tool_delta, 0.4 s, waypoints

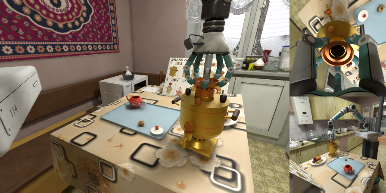R 206 116 452, -1 100 -1, 41 1 91, 77, tips 0 -46 146, 44 -15 146, 28 37 146, -27 38 146, -45 -14 146. Base. Camera 1135, -1 35 94, 100 3 0

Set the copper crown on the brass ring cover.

R500500502500500500504t500497499i502499500m501502500r499502500l498499500 B500500500
